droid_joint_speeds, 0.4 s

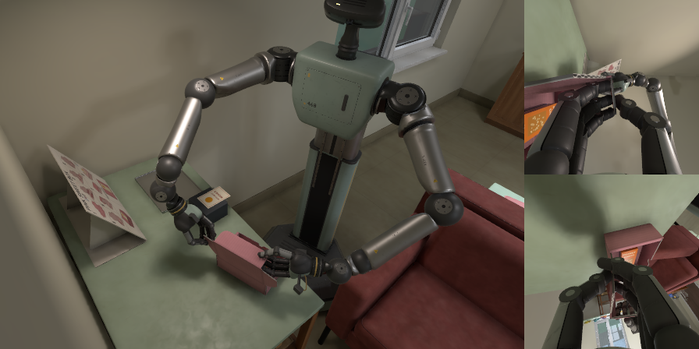R joints 88 22 -121 52 -50 49 -45, 633 -140 918, -19 52 -83, -98 -1 21, 0, tips 0 -7 143, 23 -10 140, 0 7 147, -23 5 146. L joints 55 45 -103 82 31 31 -114, 608 69 966, 42 -91 1, -4 0 100, 0, tips 0 11 145, 23 -8 146, 0 -4 145, -23 0 144. Torso joints 811. Base. Camera 1141 348 1824, -65 -38 -65, -55 83 7

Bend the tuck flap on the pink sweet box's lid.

[0.00, 0.00, 0.00, 0.00, 0.00, 0.00, 0.00, 1.00, 0.000, 0.000, 0.000, 0.000, 0.000, 0.000, 0.000, 0.000, 0.000, 0.000, 0.000, 0.000, 0.12, 0.10, 0.00, 0.18, -0.26, -0.14, 0.25, 1.00, 0.000, 0.047, 0.030, 0.000, -0.023, 0.012, 0.000, -0.022, 0.012, 0.000, -0.015, 0.009, 0.000, 0.000, 0.000, 0.000]
